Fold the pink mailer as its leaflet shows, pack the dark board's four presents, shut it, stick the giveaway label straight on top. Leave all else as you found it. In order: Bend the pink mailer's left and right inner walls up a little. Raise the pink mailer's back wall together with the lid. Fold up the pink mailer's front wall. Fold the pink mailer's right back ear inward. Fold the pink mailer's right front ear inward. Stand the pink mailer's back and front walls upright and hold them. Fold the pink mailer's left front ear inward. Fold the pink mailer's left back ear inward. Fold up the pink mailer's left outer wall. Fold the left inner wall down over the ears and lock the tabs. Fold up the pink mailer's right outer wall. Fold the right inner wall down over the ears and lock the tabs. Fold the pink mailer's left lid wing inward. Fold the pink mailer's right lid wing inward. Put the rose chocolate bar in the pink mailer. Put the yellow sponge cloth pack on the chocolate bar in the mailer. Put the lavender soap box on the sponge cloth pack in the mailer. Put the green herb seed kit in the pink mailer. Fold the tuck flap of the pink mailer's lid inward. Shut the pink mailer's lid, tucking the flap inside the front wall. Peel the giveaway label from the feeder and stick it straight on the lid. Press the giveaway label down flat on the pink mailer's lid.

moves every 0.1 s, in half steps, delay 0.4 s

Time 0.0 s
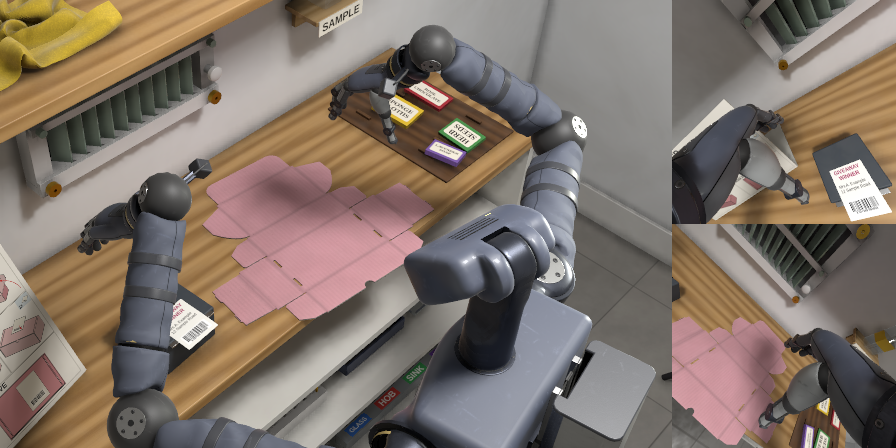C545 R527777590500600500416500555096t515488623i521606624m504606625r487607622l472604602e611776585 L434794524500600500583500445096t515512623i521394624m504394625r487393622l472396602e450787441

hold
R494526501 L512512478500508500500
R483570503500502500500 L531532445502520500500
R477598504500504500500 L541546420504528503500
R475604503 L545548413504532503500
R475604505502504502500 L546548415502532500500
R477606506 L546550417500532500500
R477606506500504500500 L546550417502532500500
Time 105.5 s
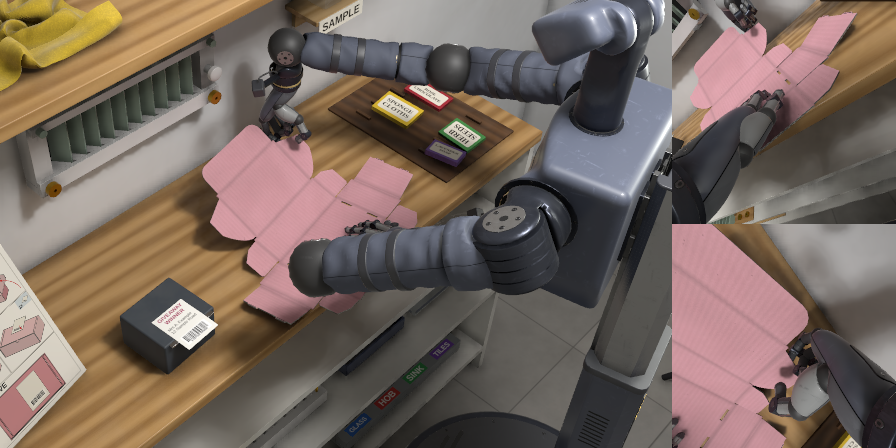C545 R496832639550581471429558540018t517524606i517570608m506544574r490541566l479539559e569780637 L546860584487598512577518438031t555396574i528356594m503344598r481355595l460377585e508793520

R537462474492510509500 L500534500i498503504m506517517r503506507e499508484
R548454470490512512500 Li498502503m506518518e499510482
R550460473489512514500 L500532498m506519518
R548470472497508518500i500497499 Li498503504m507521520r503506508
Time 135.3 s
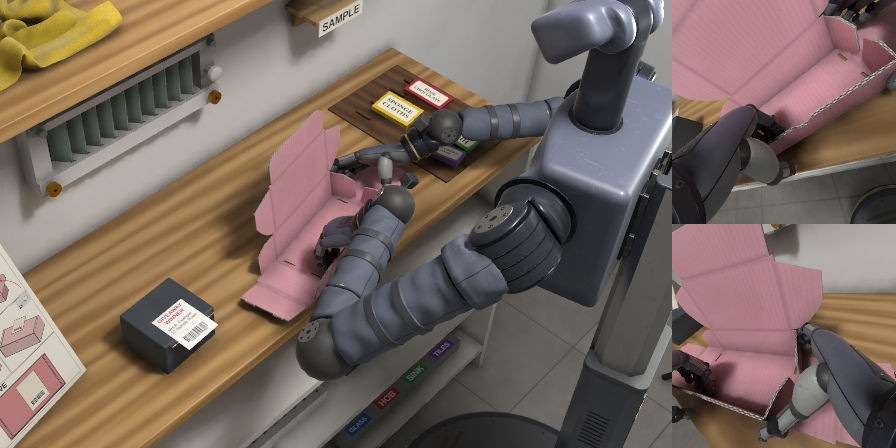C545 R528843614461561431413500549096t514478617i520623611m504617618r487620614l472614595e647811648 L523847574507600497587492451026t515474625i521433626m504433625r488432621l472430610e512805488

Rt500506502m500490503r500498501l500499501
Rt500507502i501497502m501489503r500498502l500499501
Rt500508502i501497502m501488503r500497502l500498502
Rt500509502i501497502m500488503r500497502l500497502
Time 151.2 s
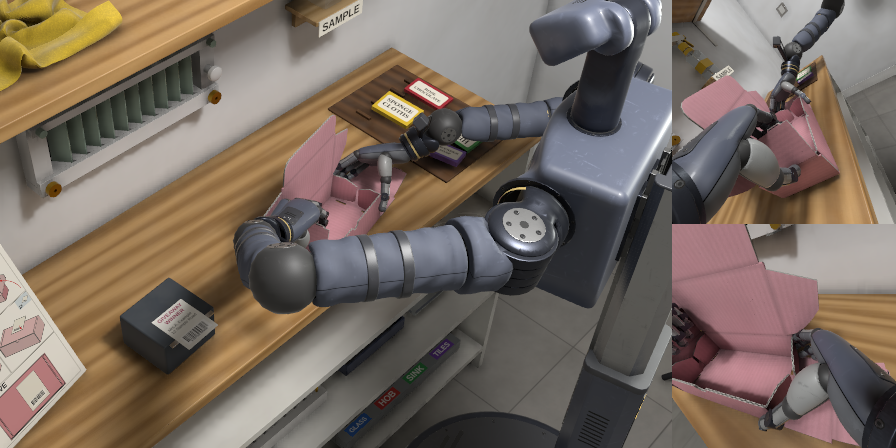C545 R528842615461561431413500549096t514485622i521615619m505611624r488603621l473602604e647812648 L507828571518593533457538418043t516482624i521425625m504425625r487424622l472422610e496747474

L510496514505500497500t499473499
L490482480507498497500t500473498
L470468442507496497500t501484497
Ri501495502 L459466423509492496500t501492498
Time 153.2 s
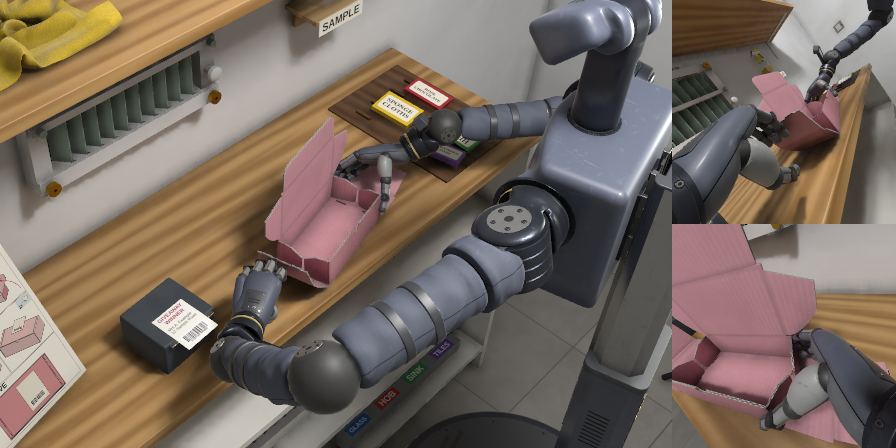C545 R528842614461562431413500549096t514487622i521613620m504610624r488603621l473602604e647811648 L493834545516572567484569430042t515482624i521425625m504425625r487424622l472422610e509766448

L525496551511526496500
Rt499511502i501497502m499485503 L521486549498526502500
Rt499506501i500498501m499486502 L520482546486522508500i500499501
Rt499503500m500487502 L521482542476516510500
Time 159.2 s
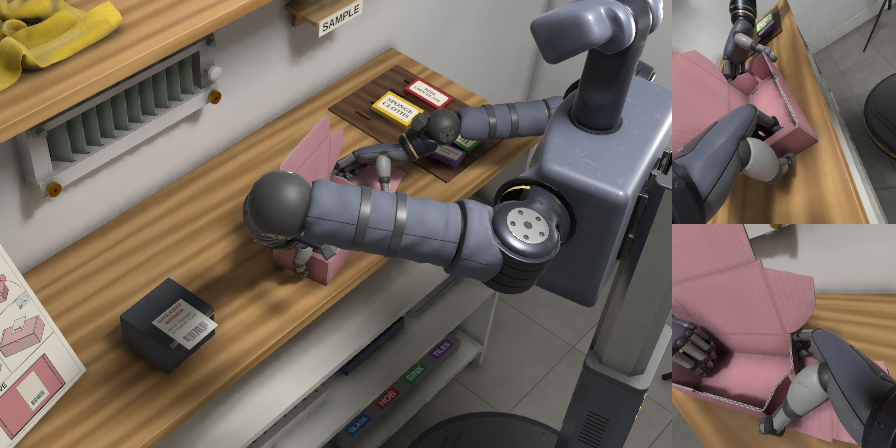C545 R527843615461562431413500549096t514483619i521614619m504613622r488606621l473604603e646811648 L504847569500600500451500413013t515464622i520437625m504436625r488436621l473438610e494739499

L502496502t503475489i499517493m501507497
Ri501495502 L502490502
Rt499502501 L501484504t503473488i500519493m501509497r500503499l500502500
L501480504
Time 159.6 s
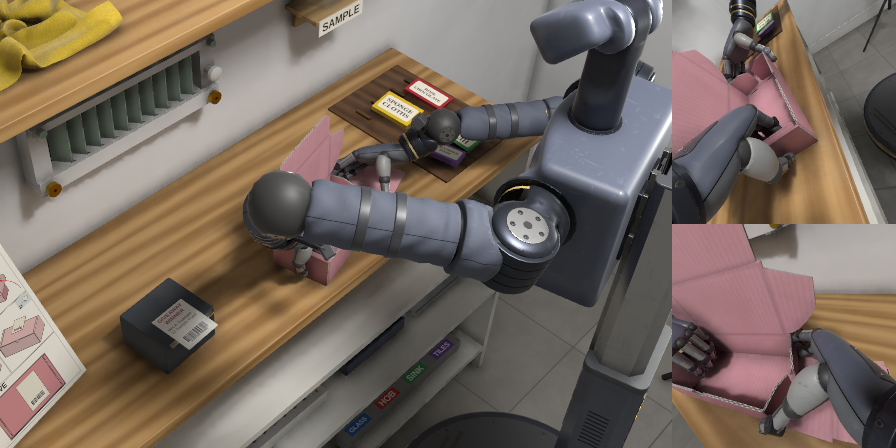C545 R527843615461562431413500549096t514483619i521615620m505613622r488606621l473604603e646811648 L504847569500600500451500413011t515464622i521438625m504437624r488438621l473439610e494739499

Ri501495502 L502484502t504471487i499520492
Rm499500500 Lt504470485i499520491m500509496l500502499
L502500502
Rt500502500 L501506504t504469484i499521490r500503499
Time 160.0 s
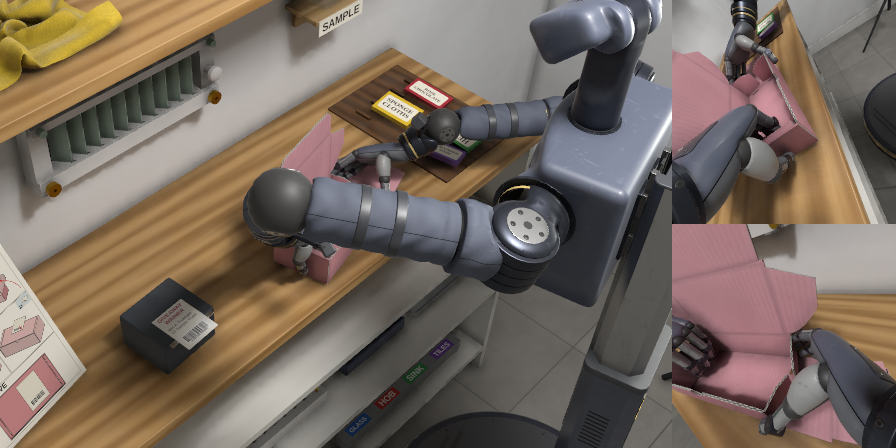C545 R527843615461561431413500549096t513483620i521614620m505613622r488606621l473604603e647811648 L504845569500600500451500413010t516463622i521439625m505438625r488438621l472440610e495737498

Rt501502500 L501510504
Ri501494501 L502510502t504468483i497522490m500509495l501502499
L502510502
L502510502t504467482i498523489m500510495r501503499
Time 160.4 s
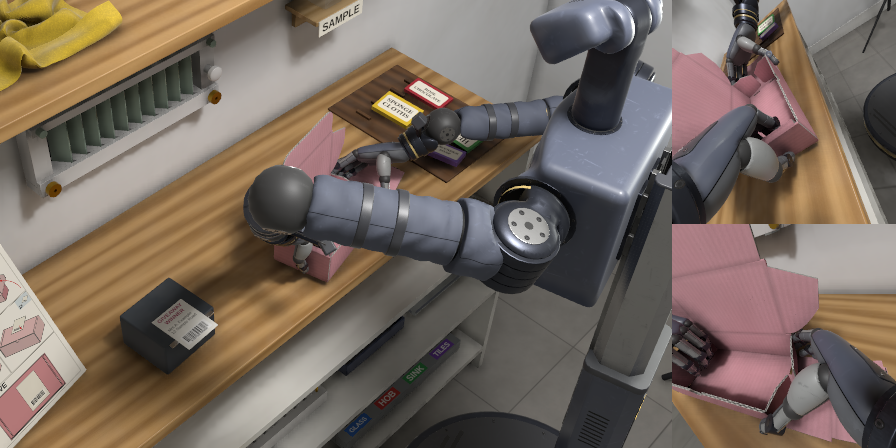C545 R527842615461561431413500549096t513483620i521614620m504613622r488606621l473604603e647811649 L504845569500600499451500413008t516462622i523439625m504439625r488439621l472440609e495736498

Ri501496502 L501506504
hold
Rt501501501
Rm501500500
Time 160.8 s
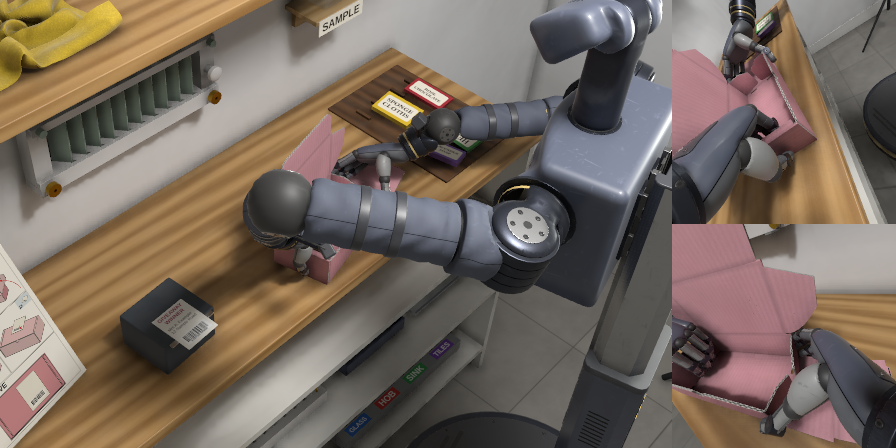C545 R527843615461562431413500549096t513483619i521612619m504613622r488606621l473604603e646811649 L504847569500600500451500413005t515460621i519441625m504440624r488440620l473441609e494739499

Ri502495503 Lt504474487i500519492m501507497l500501500
Lt501489496i500508498m500503499r500501500
Lt500501500i500499500m500499500r500499500l500499500
Lt500502500i500498500m500498500r500498500l500498500
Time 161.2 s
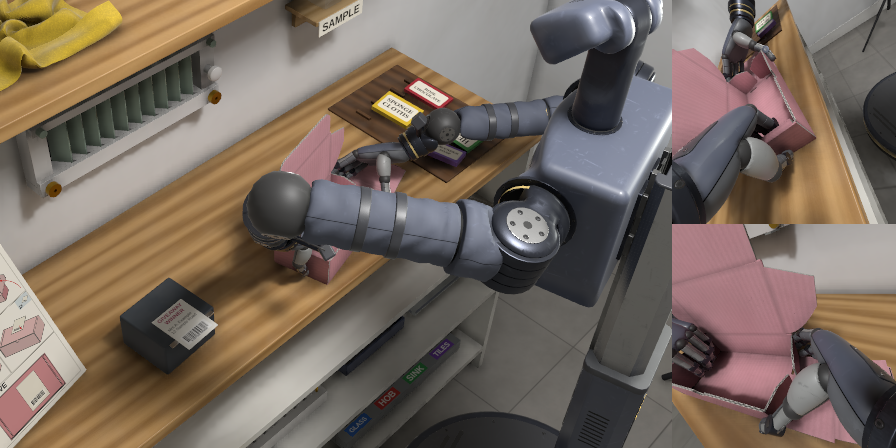C545 R527843615461562431413500549096t514483620i521613619m504613622r488606621l473604603e646811649 L504848569500600500451500413004t515459621i520441624m504440624r488440620l473441609e494739499

Rt501502500 Lt500502500i500497500m500497500r500497500l500497500
Lt500501500i500497500m500496500r500496500l500495500
Lt500507501i500493500m500493500r500494501l500490500
Lt500510502i501492500m500493501r500494501
Lt500511502i501492500l500494500
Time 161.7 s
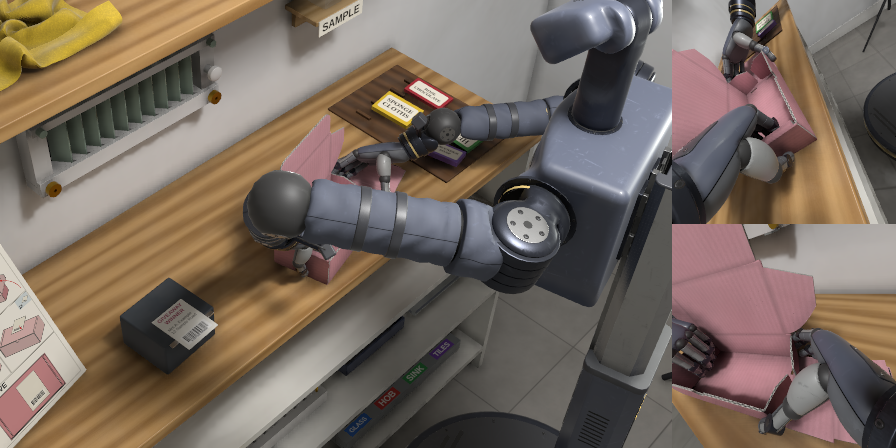C545 R527843615461561431413500549096t514483620i521614620m505613622r488606621l473604603e647811648 L504847569500600500451500413010t515464622i520439625m504439624r488439620l472440609e494739499

Rt500501501i500495502 Lt500506501i502495500r499498500
L500498500t500502500i501500500r499499500
Ri499496501 L500476502500494500500t500499500i500503500
Rt500501500i499497501 L499446506500486500500e507460483
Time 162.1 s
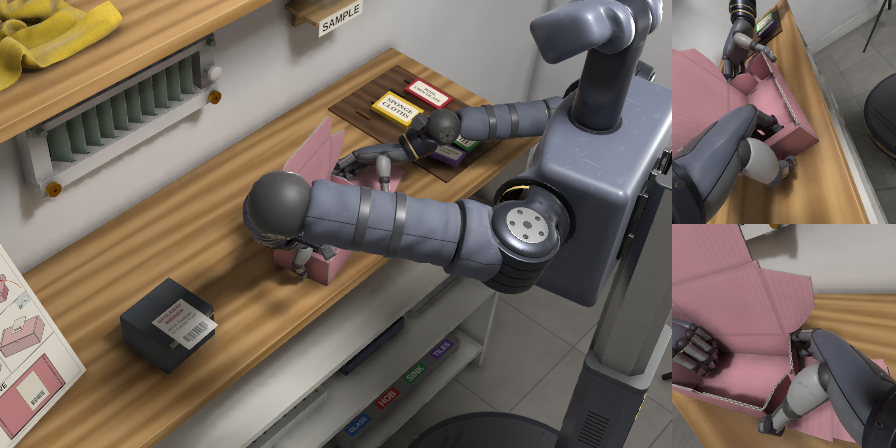C545 R527843615461561431413500549096t515484620i522613620m505613622r488606621l473604603e646811648 L505848570500600500451500413024t515471623i520432625m504432625r488433621l472431609e494740499

Ri498498501 L497426506500486500500e511450474
Rt500501500 L500424500e513448474
Ri499498500 L499442496t500497500m500501500r500504500l500504500e512460482
Ri500498500 L495464493t501491498i500503499m500503499e508476481
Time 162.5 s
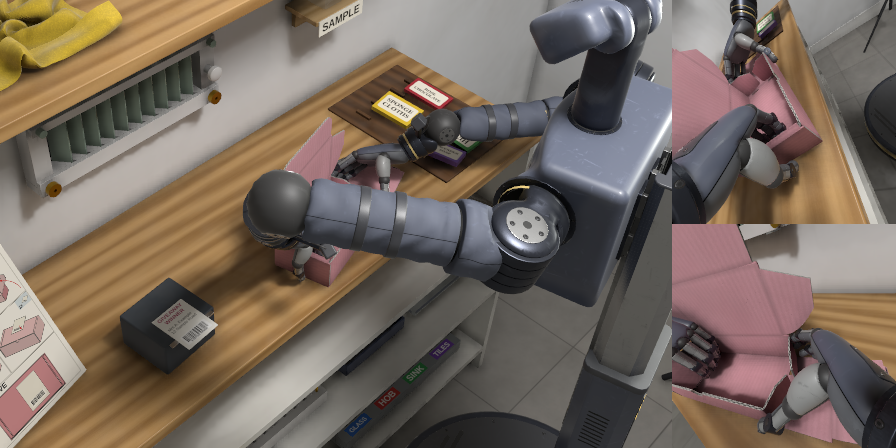C545 R527843615461561431413500549096t516483620i522611621m505613622r488606621l473604603e646811648 L505846570500600500453500412032t515476624i521429625m504429625r487430621l472429609e494738499

Ri500499500 L489482482t501486497i500506499m500504499e503494472
L483490470t501489497i500504499e501504462
L486498475t499507501i500497501m500499500r500496500l500496500
Ri500499501
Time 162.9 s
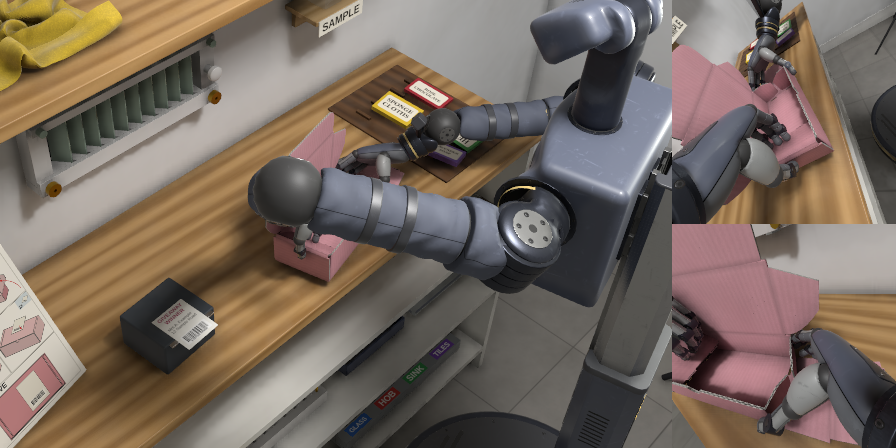C545 R527843615461562431413500549096t516483620i521611620m505613622r488606621l473604603e646811648 L504831570500600500458500409031t515476624i521431625m504429625r487432621l472431609e497727493

Lm500498501
hold
hold
hold
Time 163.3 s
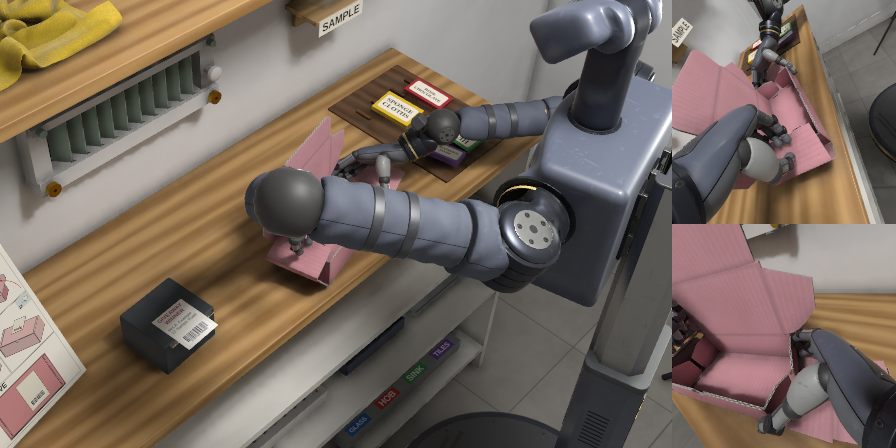C545 R527843615462562431413500549096t515483620i521612620m505613622r488606621l473604603e646811648 L501829565501600500458500409022t516469623i521433625m504432625r487432621l472431609e497728487

L500502490518494493500t500506500i500493500m500494499r500494500l500494500e497542442
L499504484533490488500i500492500e499596384
Ri501499500 L495506475539488485500i500495500m500495500e513622366
L493508472541486485500l500498500e525618387
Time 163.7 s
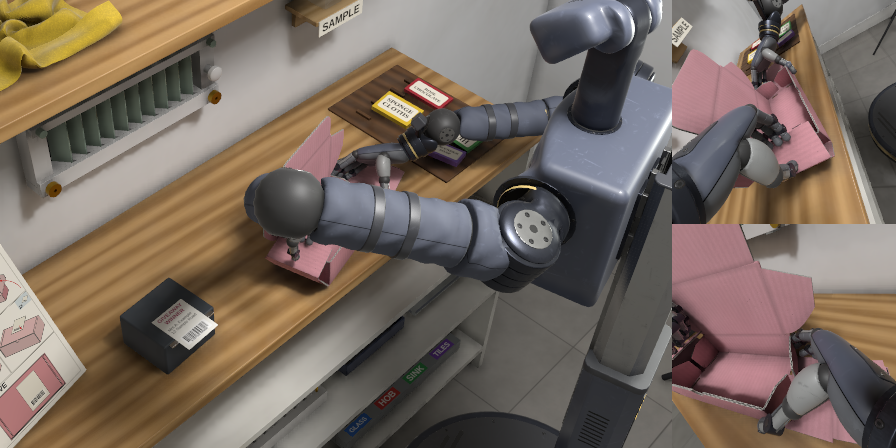C545 R527843615461562431413500549096t515483620i521613620m505613622r488606621l473604603e646811648 L501829566501600500458500409030t515476624i521431625m504430626r487430621l472429609e497728487

L494512477541490485500i500501500
L493516480541492485500
L493522480541494485500
Ri499498501 L493524480543496486500
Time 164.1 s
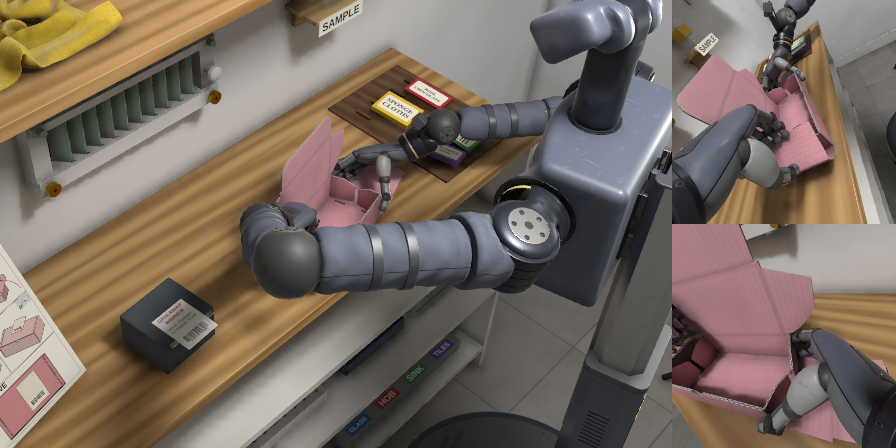C545 R527843615462562431413500549096t515483620i521613620m505613622r488606621l473604603e646811648 L501830563508597523465524409042t515481624i521424625m504425625r487424621l472423609e499749463

L494522487543500488500
L499520496541502487500
L505514507539508487500
L509508518537514489500
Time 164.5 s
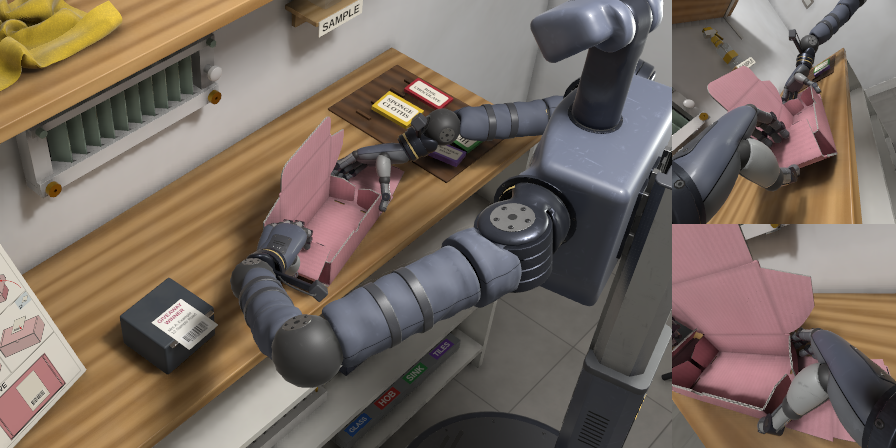C545 R527843615462562431413500549096t516483620i522613620m505613622r488606621l473604603e646811648 L500832560515587548473550418042t515482624i521425625m504424625r487424621l472422609e505765453

L513494531520518493500
L517486538498520502500
L519480542478518510500
Rt501500500 L521484539469512515500
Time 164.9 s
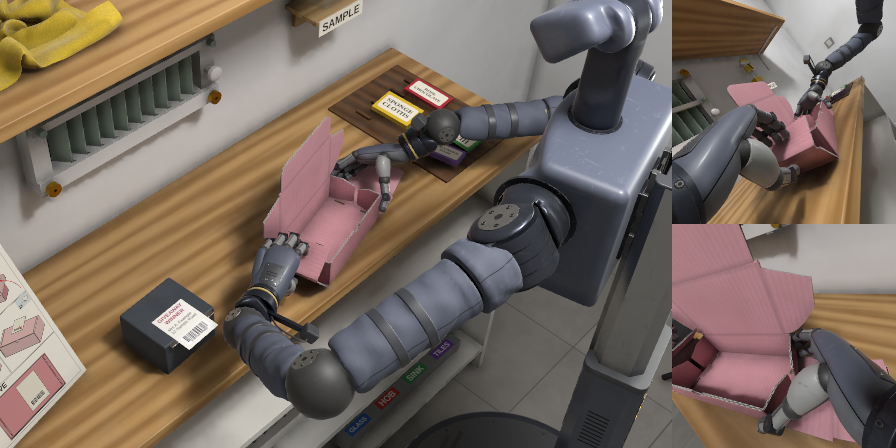C545 R527843615462562431413500549096t515483620i521613620m505613622r488606621l473604603e646811648 L500835559524567571478575437042t515482624i521425625m504424625r487424621l472422609e509779453

L512490525478506510500t501499501
Ri501498501
L500500500
L500500498500500500500t500498500
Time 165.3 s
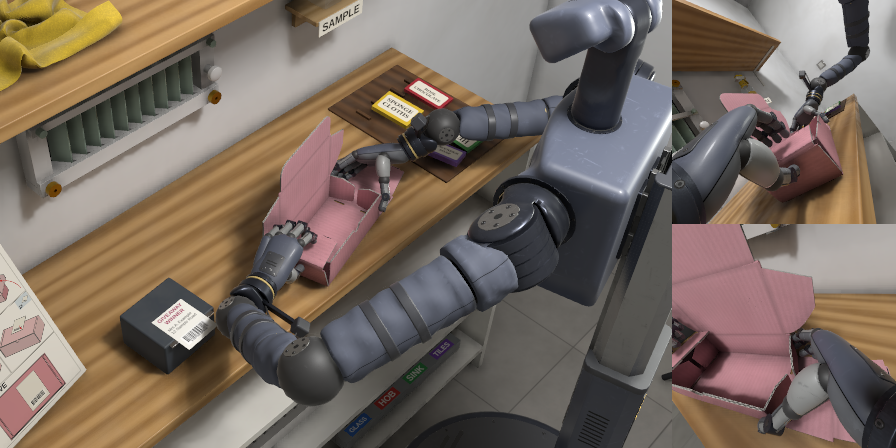C545 R527843615462562431413500549096t515483620i521613620m505613622r488606621l473604603e646811648 L504833566534565568470576442043t515482624i521425625m504424625r487424621l472422609e505780461

hold
Rt501501501 Lt500498499
hold
L502500502493500505500t500498499
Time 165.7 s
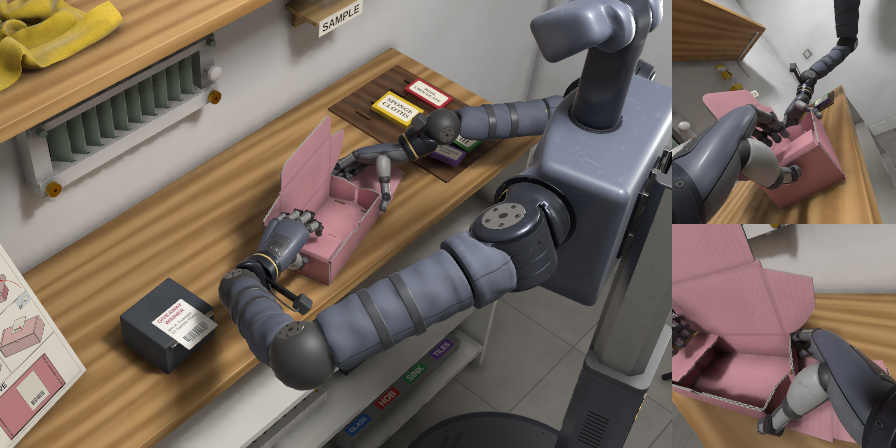C545 R527843615462562431413500549096t516482620i521613620m505613622r488606621l473604603e646811648 L505832569532573560465568436044t515483625i521425625m504424625r487424621l472422609e503776463

L505502507480500510500
Rt501502500 L508504512471500515500t500498500
L508506512468500516500
L506508511468500516500t499497500e476440530
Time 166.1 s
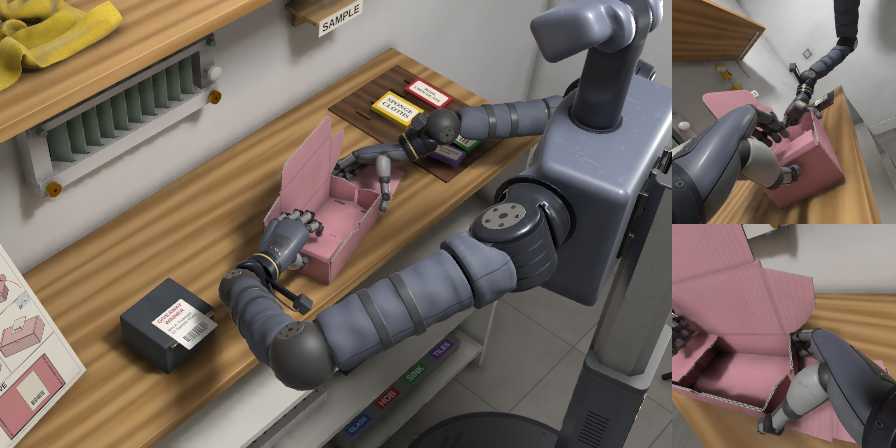C545 R527843615462561431413500549096t516482620i521613620m505613622r488606621l473604603e646811648 L505832569532574560465568435043t515482624i521425625m504424625r487424621l472422609e503775463

L504514509468498516500
L505518507470498517500
L503522507475500514500t500499500
Rt501500500 L501520504484500509500
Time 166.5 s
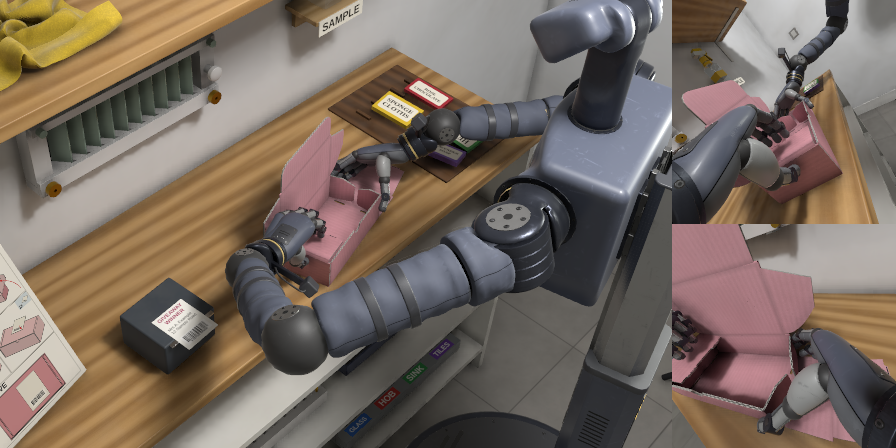C545 R527843615462562431413500549096t516483620i521613620m505613622r488606621l473604603e646811648 L506834570525586545459552425043t515482624i521425625m504424625r487424621l472422609e500768465

L502510502493500505500
hold
hold
L500510498493500503500t501500500i500504500m500504500r500504500l500505500
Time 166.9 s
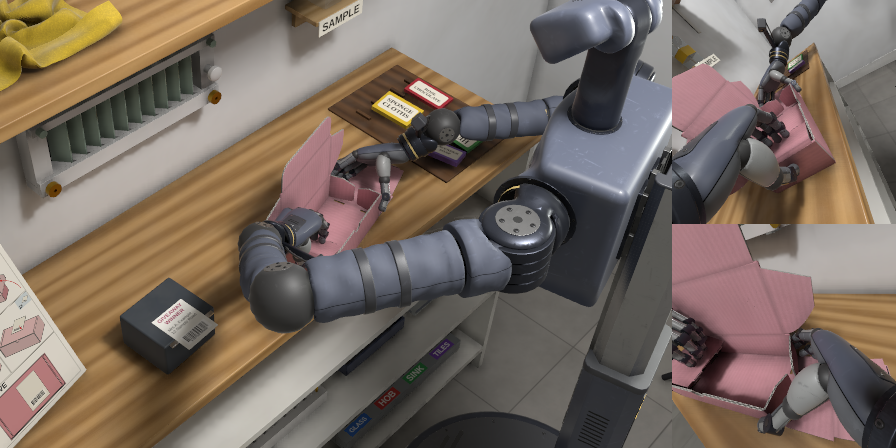C545 R527843615462562431413500549096t516483620i521613620m505613622r488606621l473604603e646811648 L506838571514596526455530416041t514481624i521425625m504424625r487424621l472422609e496757474

L498520498485500505500i500505500m500505500l500506500
L498524498480500508500i500499500m500505500r500505500l500506500
Ri499497501 L498524498480500510500i500497500m500505500r500505500l500506500
L498522498482500511500t500493499i500504499m500501499r500505500l500504500
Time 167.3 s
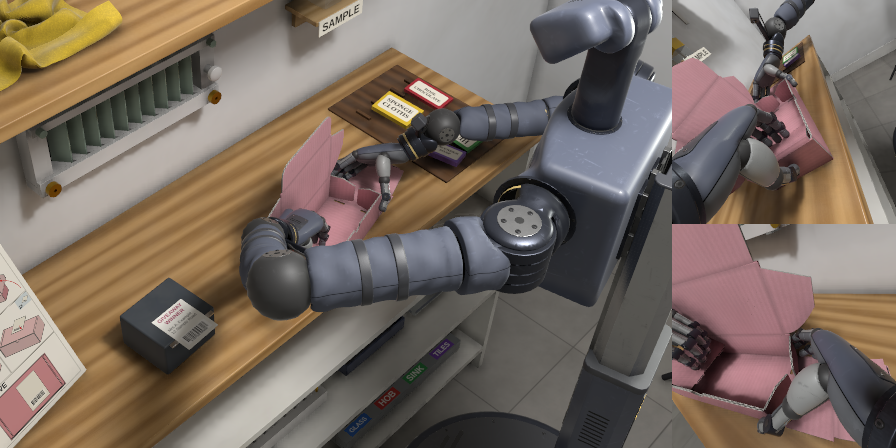C545 R527843615461562431413500549096t516483620i521613620m505613622r488606621l473604603e646811648 L506839571512597523455526415042t515481624i521425625m504424625r487424621l472422609e495755476

L497518495484500511500r500504500
L497512495486500508500t500494499m500500499
Ri500499500 L497508495489500504500t500496499i500504500m500502500r500501500l500501500
L497504495t500496499
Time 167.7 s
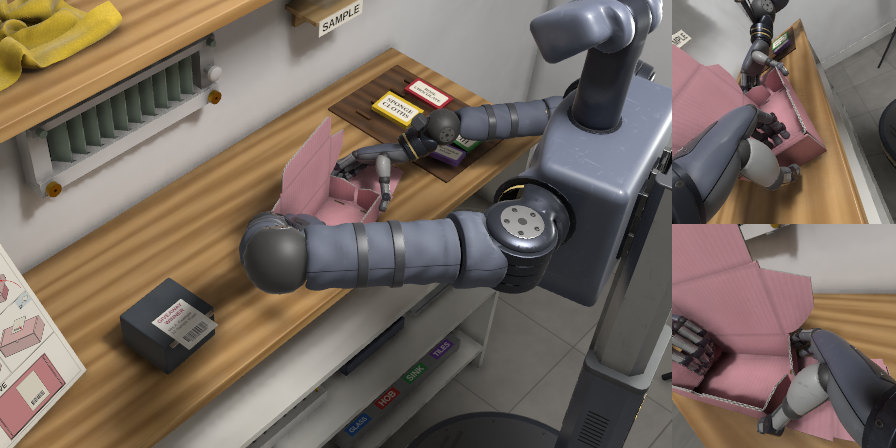C545 R527843615461561431413500549096t516483620i521613620m505613622r488606621l473604603e646811648 L506844570506599511454512412038t515481624i521426625m504430625r487430621l472429609e494749484

L499498496t500495500i500504500m500502501l500502500
Rt501501501 L499496496t500494499i500504499m500503500r500501500l500502500
L499496496t500494499i500506499m500503500l500503500
L498496498t501493499i500507499m500504499l500503500
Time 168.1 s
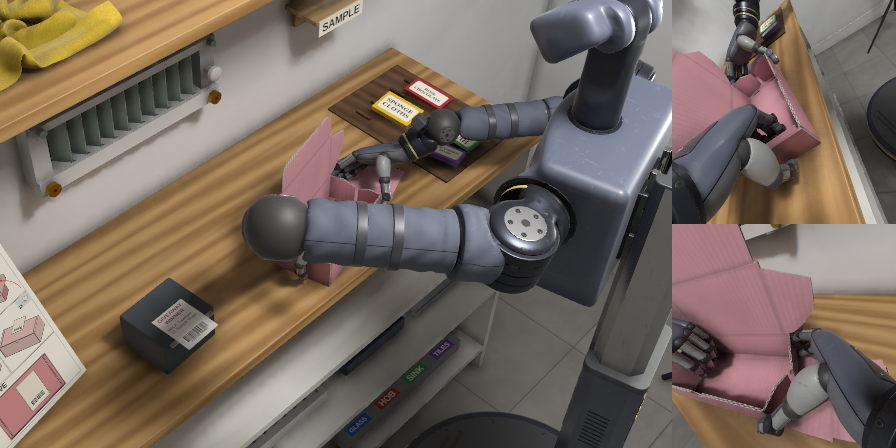C545 R527843615461562431413500549096t516483620i521612620m505613622r488606621l473604603e646811648 L505847569501600501453501412028t515474623i521432624m504431624r487433621l472432609e493743493

Rt499502500 Lt501493499i500507499m500504499r500501500
Ri500500501 Lt501492498i500507498m500504499l500502500
Lt501491497i499508498m500504499r500501500l500503500
L500502500t501490497i499508498m500504499r500502500
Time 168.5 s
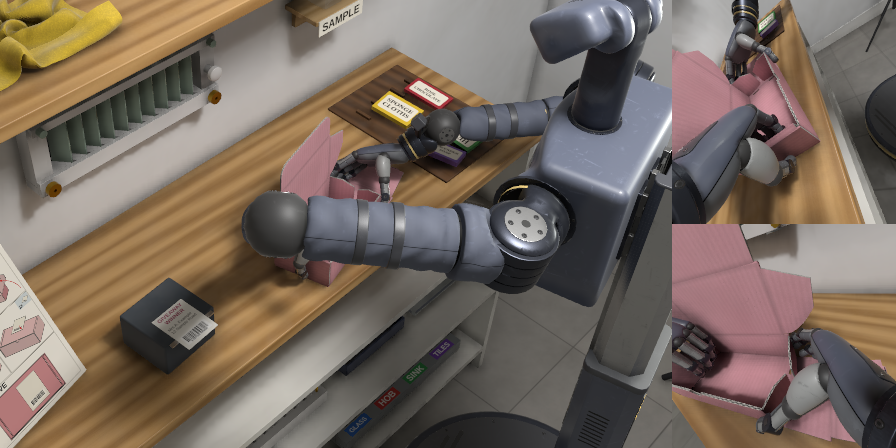C545 R527843615462562431413500549096t517483620i521613620m505613622r488606621l473604603e646811648 L505846568500600500453500412019t515468622i521435624m504434625r487434621l472434609e494743492

L502506500t500490497i499508498
Rt499500500i500497501 L502506500t501489497i500509498m500504500l500502500
L500506500t501487496i500510497m500504499r500502500
Lt501486495i500511497m500505499l500502500
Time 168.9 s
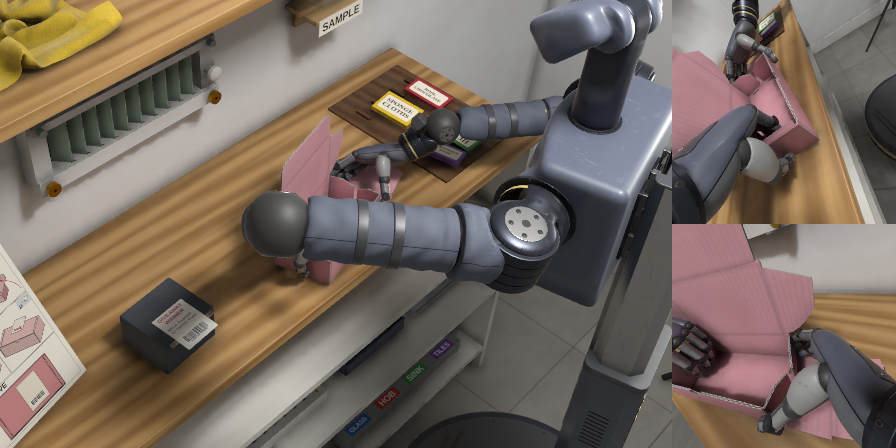C545 R527843615462562431413500549096t517484620i521614620m505613622r488606621l473604603e646811648 L505846568500600500453500412012t516465622i521438624m504437624r487435621l472437609e494742492

Rt501500500i501497501 Lt501485494i499511496m500505498r500502499l500502500
Lt501484494i499512496m500506498r500502499
Rt501500500 Lt501483493
Lt502482493i500513495m501506498l501501500
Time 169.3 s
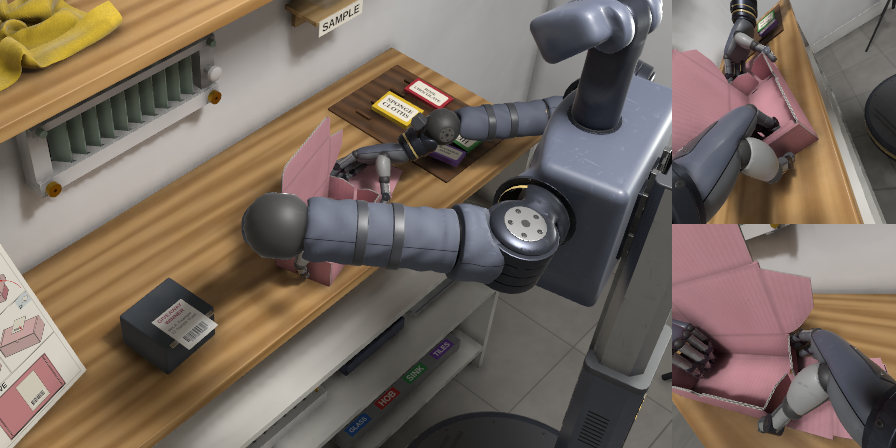C545 R527843615461562431413500549096t515484620i521614620m505613622r488606621l473604603e646811648 L505847568500600500453500412009t516463622i521440625m504439624r487437621l472440609e493743492

Lt502480492i500513495m501506498l501502500
L502496500t502479492i500514495m501507498r501501500
L502490500500498502500t502478491i499515495
L504486501t502477490i499516494m500508497
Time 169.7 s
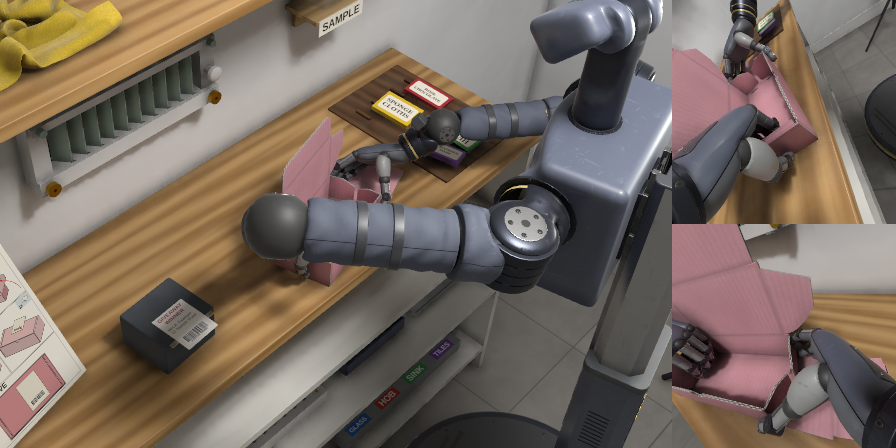C545 R527843615461562431413500549096t516483620i521613620m505613622r488606621l473604603e646811648 L505847568500600500453500412007t515462622i520441625m503441624r487439620l472441609e493743492

Ri500498501 L504486501500498500500t502476489i498517493m500509496r500501500l500502499
Lt502475488i498517493
Lt503474487r500501500
L500504500t503473487i500518492m501509496r500502500
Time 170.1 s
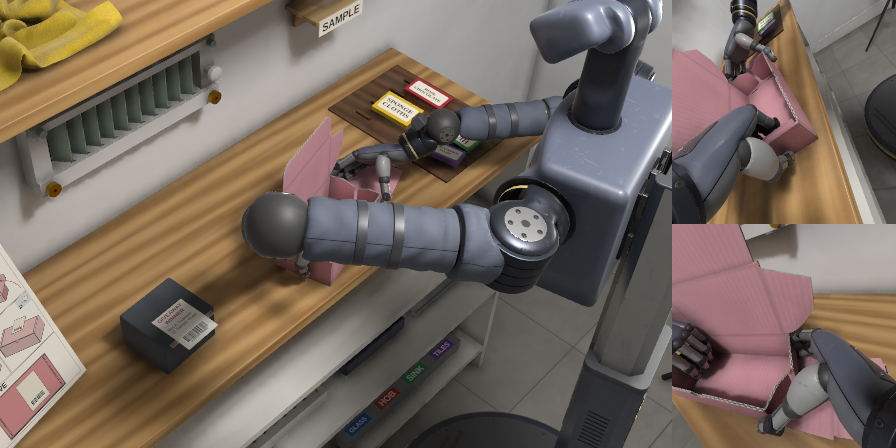C545 R527843615461562431413500549096t516483620i521613620m505613622r488606621l473604603e646811648 L505847568500600500453500411005t516462622i522442625m504441625r488440620l472442609e494742492

L500510500
L500512500t504472486i499519491
L500512500
Lt503470484i496520491m500510495r500503499
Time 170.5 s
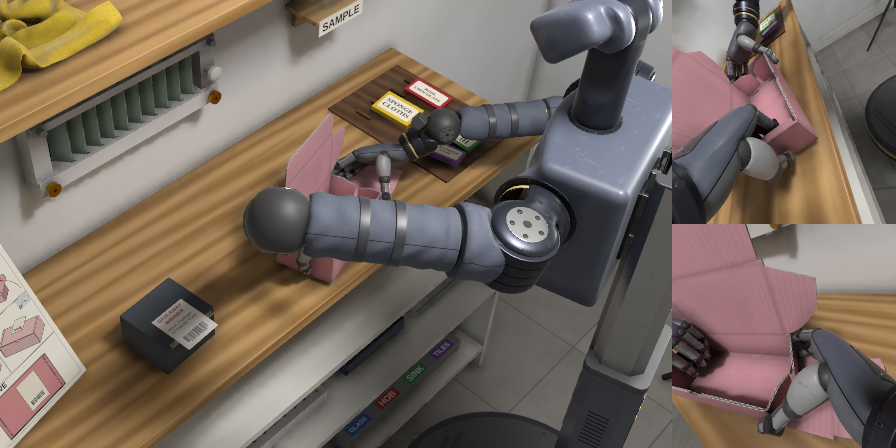C545 R527843615461561431413500549096t516483620i521614620m505613622r488606621l473604603e646811648 L505845568500600500454500411004t515461622i520442625m504442625r488441620l472442609e494741492

hold
Lt503468483i497521490m500511495
hold
Rt501498500i501501499m500504498r500504499l500503498 Lt503467481i496522489r500503499l501502500
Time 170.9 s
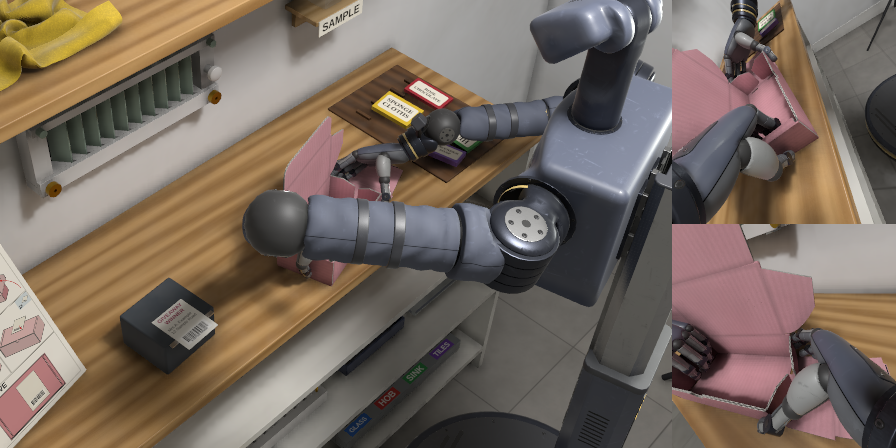C545 R527843615461561431413500549096t516483620i521613620m505613622r488606621l473604603e646811648 L505847568500600500454500411003t517461622i523443625m505442625r488441621l472443609e494743493

Rt501491497i501506494m499509493r500512493l500513490 Lt503465480i494522489
Rt505489496i501508494m499508494l500512491
Rt501492496i500507495r500508494l499509493
Rt498497497i499503499m500501499r500506496l499505496 Li498524488m500512494r501503499l501502499
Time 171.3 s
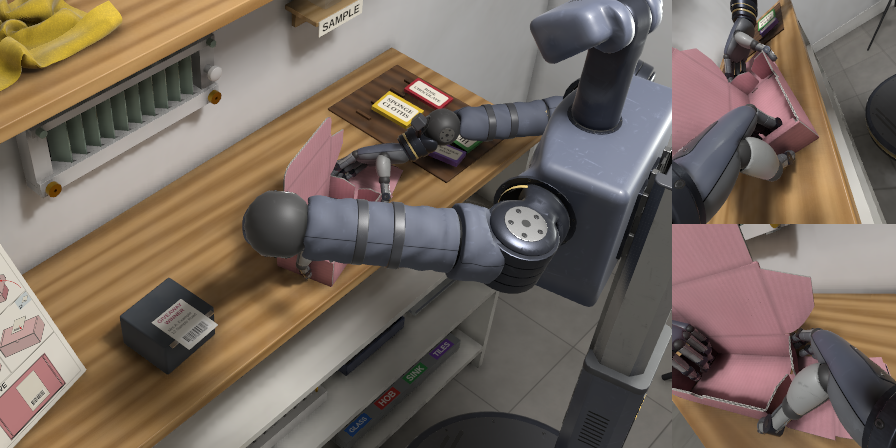C545 R527843615461562431413500549096t516483620i521613620m505613622r487606621l473604603e646811648 L505847568500600500454500411003t517461622i526443625m505443625r488442621l473443609e494743493

Rt496500498l499503497
R501500504t495501499
R511494518502498498500t499500499
R522486535507494497500
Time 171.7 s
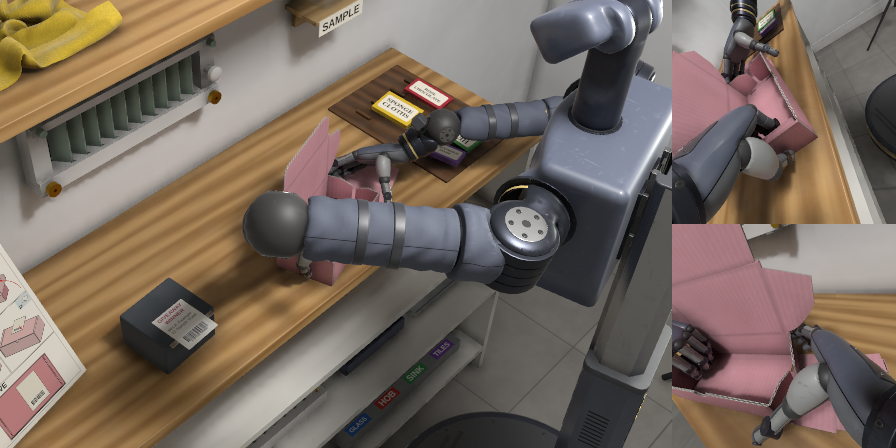C545 R527843615462562431413500549096t518472615i522621614m504622616r487619614l472616594e646811648 L505847568500600500454500411003t516460622i521442625m504443625r488442621l472444609e494743493

R528482544509494496500
R533482543511492496500 Ll500500501
R540468524523484494500
R546450503536474494500
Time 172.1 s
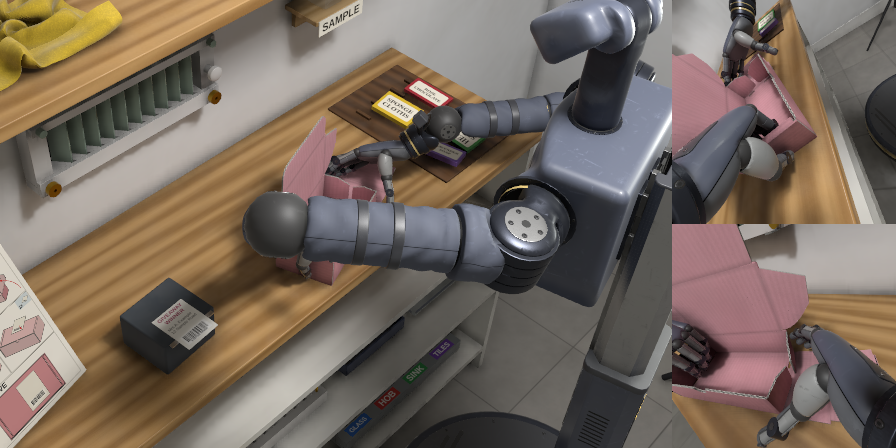C545 R529841618463563432412500547096t515473614i521621614m504621616r487622612l472616593e648807652 L505847568500600500454500411003t516460622i519442625m504443625r488443620l473444609e494743493

R538440491540468495500 Ll501503499
R525438486539466497500
R511438486539464499500
R503442484536464501500
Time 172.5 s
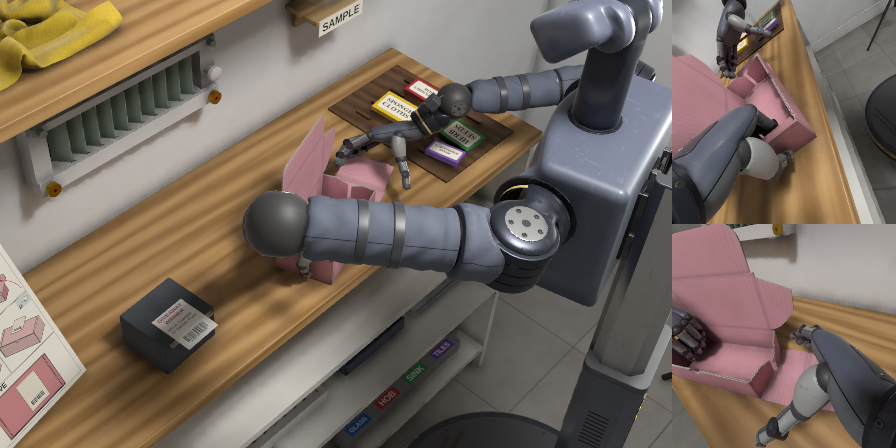C545 R537836624471573438408497539096t515473614i521621614m504621616r487622612l472616593e652799658 L505847568500600500454500411003t516460622i519442625m504443625r488443620l472444610e494743492

R496452477536464505500
R494462466535464509500 Ll500501500
R493476452534466514500
R490486443532466522500
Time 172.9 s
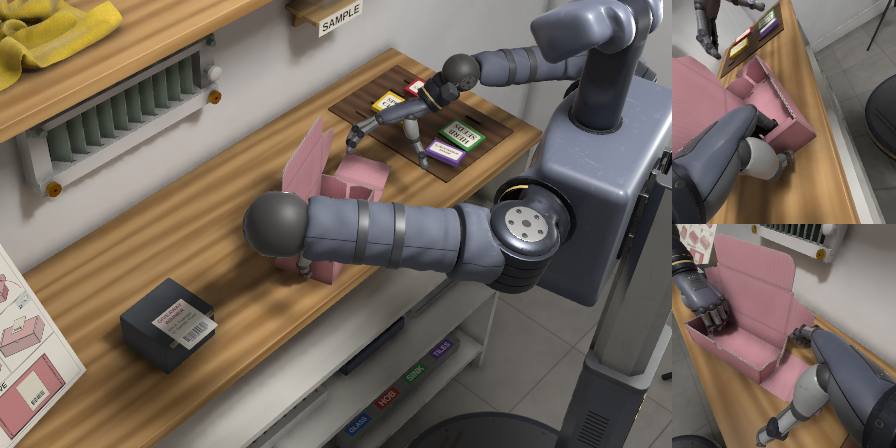C545 R542822622487590459401490509096t515473614i521621614m504621616r487622612l472616593e649788665 L505847568500600500454500411003t516460622i519442625m504443625r488443620l473445609e494743493

R488494435530466526500
R489496431530466526500
R491498429530466526500
R493500429528466526500 Lt504466481l499500500
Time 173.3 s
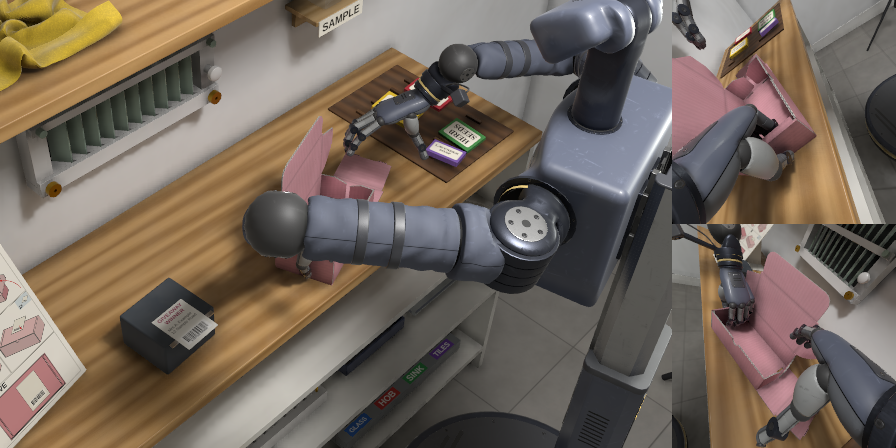C545 R541817615487597478403483484096t515473614i521621614m504621616r487622612l472616593e642789665 L505847568500600500454500411003t516460622i519442625m504443625r488443620l472445609e494743493

R493500429528466524500
R495500430530466524500
R492500431530466526500
R494500436528468526500
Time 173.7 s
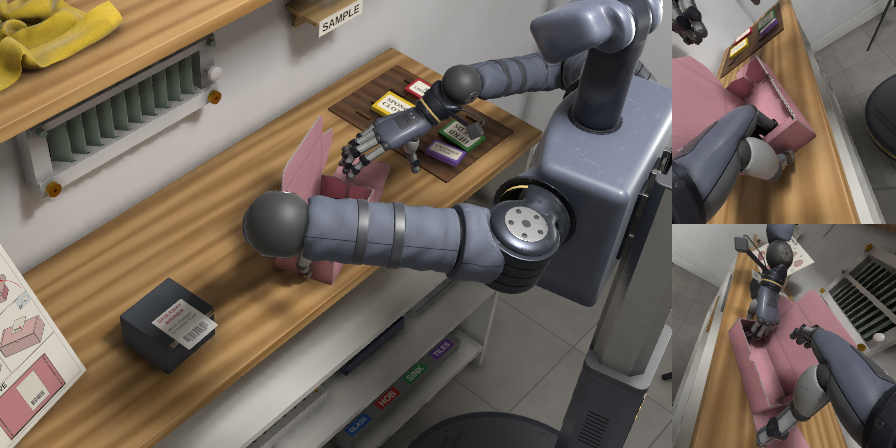C545 R538816601472596495415472455096t515473614i521621614m504621616r487622612l472616593e634795663 L505847568500600500454500411003t516460622i519442625m504443625r488443620l472445609e494743493

R496500458517480515500
Lt503467481m501512493r500501500l501500500
hold
hold
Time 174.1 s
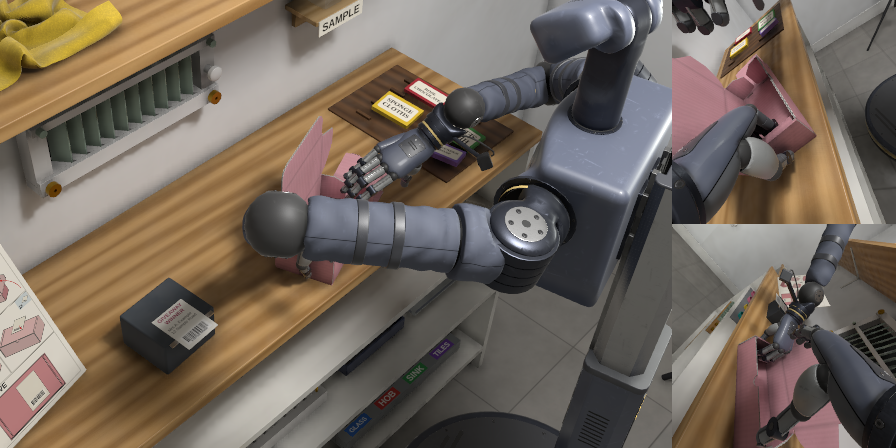C545 R536816585452588507437472427096t515473614i521621614m504621616r487622612l472616593e623802657 L505847568500600500454500411003t516460622i519442625m504443625r488443620l471445609e494743493

Lr500502499l501502499
hold
Rt516510505i501504498m500502500
Rt547538505i503511493m500507499r499505498l499502498
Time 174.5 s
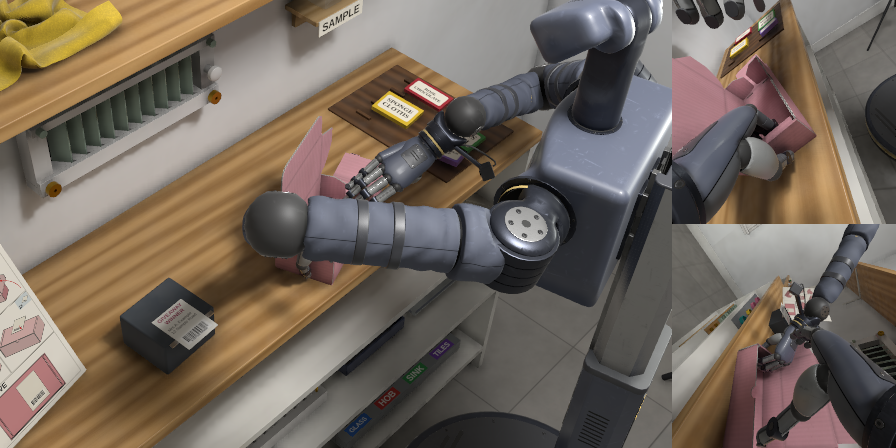C545 R535816583450586508440473425096t515473614i521621614m504621616r487622612l472616593e622803656 L505847568500600500454500411003t516460622i519442625m504443625r488443621l472445609e494743493

Rt563569491i505518487m500522494r498510496l495504496
Rt548591470i504513490m500528488r496518490l491505494
Rt505593458i503509492m500520490r496517488l489508491
Rt477567466i501506493l492505494 Li500525487r500501500l499501500
Rt478531485i501504496m500503497l496502498
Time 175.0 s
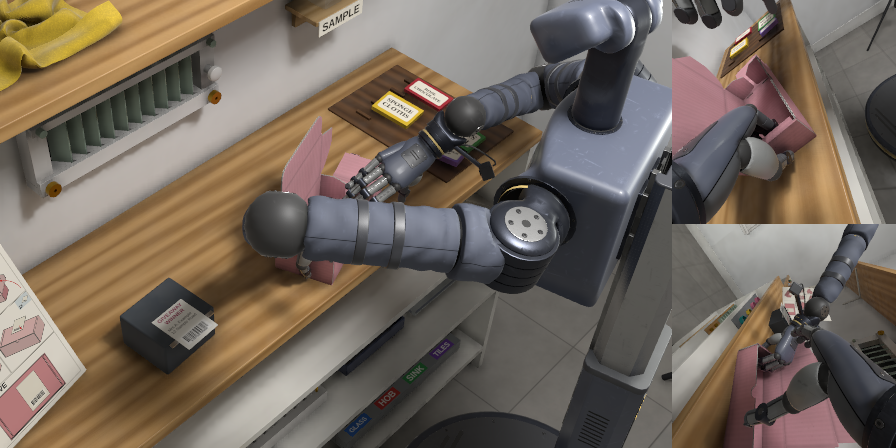C545 R535816583450586508440473425096t547493620i523628610m504627615r487625611l472616593e622803657 L505847568500600500454500411003t516460622i519442625m504443624r488444620l473446609e494743493

Rt489505501i497493507m500494505r500499501l499500500
Rt493487511i491462527m499461521r500479515l500493506 Li498524488r500502500l500499500
Rt485473514i491429529m500412509r504427517l505458518
Rt473461507i495420516m502405471r507403482l514425500
